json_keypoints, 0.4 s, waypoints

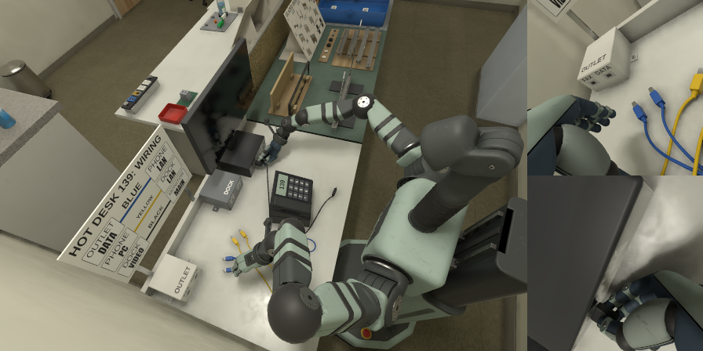R 643 -86 49, 26 96 -12, 3 -13 -99, 5, tips 15 38 102, 19 57 107, 2 54 107, -8 28 56. L 417 291 91, 4 -5 -100, -64 -77 2, 81, tips 13 11 103, 18 -89 104, 3 -89 106, -11 -90 102. Base. Camera 195 397 942, 37 -40 -84, -83 -55 -10
{"right": {"points": [612.2, -200.7, 62.9, 642.5, -83.9, 61.7, 643.4, -87.2, 36.5], "thumb": [15.0, 37.5, 101.9], "index": [18.5, 56.7, 106.9], "middle": [2.2, 54.3, 106.9], "ring": [-8.0, 27.6, 56.3]}, "left": {"points": [412.8, 297.6, 210.9, 385.4, 252.6, 91.9, 449.3, 330.3, 90.4], "thumb": [12.8, 10.6, 103.2], "index": [18.1, -88.7, 104.4], "middle": [3.4, -89.1, 105.5], "ring": [-10.6, -89.7, 102.1]}, "base": [0.0, 0.0, 0.000]}

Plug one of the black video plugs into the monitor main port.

{"right": {"points": [630.7, -205.8, 63.8, 649.5, -86.9, 62.1, 651.1, -89.1, 42.3], "thumb": [21.0, 58.5, 91.9], "index": [19.2, 49.5, 105.8], "middle": [3.2, 45.6, 103.9], "ring": [-7.7, 27.3, 55.9]}, "left": {"points": [412.5, 298.7, 210.7, 385.0, 253.5, 91.8, 449.0, 331.1, 90.1], "thumb": [12.6, 10.3, 103.3], "index": [18.1, -88.8, 104.6], "middle": [3.2, -89.1, 105.2], "ring": [-10.9, -89.3, 102.6]}, "base": [0.1, 0.1, 0.000]}
